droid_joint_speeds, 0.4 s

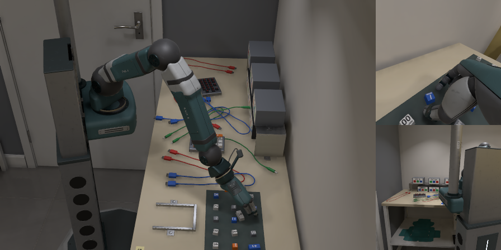R joints 52 48 106 -20 42, 464 -470 16, 47 5 -88, 10 -100 0, 24, tips 16 19 124, 15 73 125, 7 44 73. Torso joints 665. Base. Camera -10 -1475 1184, 19 78 -60, 97 -24 0

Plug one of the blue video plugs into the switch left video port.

[-0.03, -0.02, -0.13, 0.29, -0.42, 0.86, -0.001, -0.008, 0.001, -0.001, 0.005, 0.003, 0.000, 0.000, 0.000, 0.000, 0.000, 0.000, 0.000]
